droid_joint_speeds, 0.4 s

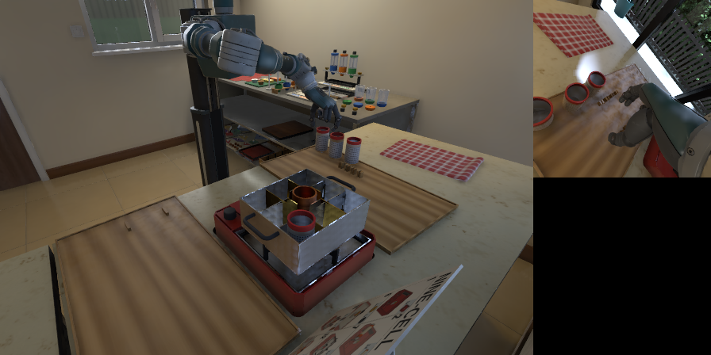R joints 88 31 -106 122 42 -80 98, 473 4 925, -1 0 -100, 100 4 -1, 65, tips 15 7 124, 24 87 125, 7 87 125, -10 40 66, -22 39 60. Torso joints 711. Base. Camera 831 -929 1277, -47 72 -50, 84 54 -2

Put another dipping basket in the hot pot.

[-0.13, -0.66, -0.01, -0.23, -0.06, -0.14, 0.19, 0.32, 0.000, 0.000, 0.000, 0.000, 0.000, 0.000, 0.000, 0.000, 0.000, 0.000, 0.000, 0.000, 0.000, 0.000, 0.000, -0.005, 0.000, 0.000, 0.000]
